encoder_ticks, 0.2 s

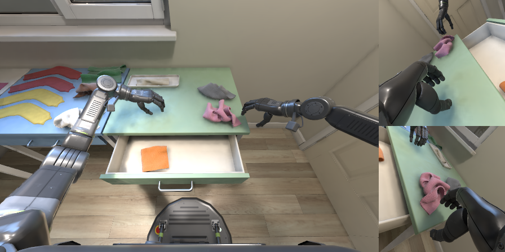R joints 80 74 -89 106 102 -30 -26, 499 -277 823, 15 16 -97, 68 70 22, 66, tips 15 7 124, 21 87 126, 4 88 125, -12 88 121, -28 90 109. L joints 52 28 -26 69 92 -82 -69, 566 162 800, 4 -33 -94, -12 93 -34, 46, tips 15 -16 125, 21 -77 126, 4 -77 125, -13 -78 122, -28 -80 110. Torso joints 215. Base. Head 0 48. Camera 129 -1 1290, 58 0 -82, 0 -100 0
2963,2892,1040,3253,3210,1708,1748,66,15,7,124,21,87,126,4,88,125,-12,88,121,-28,90,109,2636,2372,1753,2830,3096,1110,1266,46,15,-16,125,21,-77,126,4,-77,125,-13,-78,122,-28,-80,110,215,0,0,2048,2048,2593

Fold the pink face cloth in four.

2926,2877,1064,3211,3321,1682,1586,70,15,4,124,21,89,126,4,90,125,-12,90,121,-28,92,108,2637,2372,1753,2829,3096,1110,1266,46,15,-16,125,21,-77,126,4,-77,125,-13,-78,122,-28,-80,110,215,0,0,2048,2047,2594
